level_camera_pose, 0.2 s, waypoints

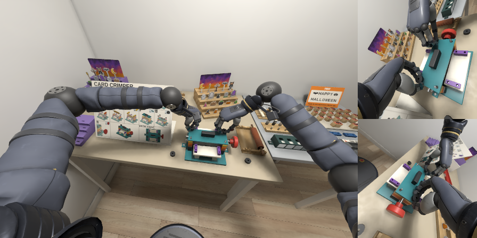R 211 406 372, 1 100 0, -100 1 9, 18, tips 13 30 124, 23 64 125, 6 63 125, -10 42 58, -21 41 53. L 60 406 393, -1 100 -1, -75 -1 -66, 18, tips 16 -30 124, 24 -64 125, 6 -62 125, -10 -42 58, -22 -41 52. Base. Camera 521, 0 67 74, 100 0 0
R553602343501600500400501509018t500500500i500500500m500500500r500500500l500500500 L515602348499600499425499434018t500500500i500500500m500500500r500500500l500500500 B500500500

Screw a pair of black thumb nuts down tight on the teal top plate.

R552602343500600500410500544002t505523492i499490497m500489495r500500499 L515602349500600500406500465003t500489497i499505498m500505498r500499499l500500499
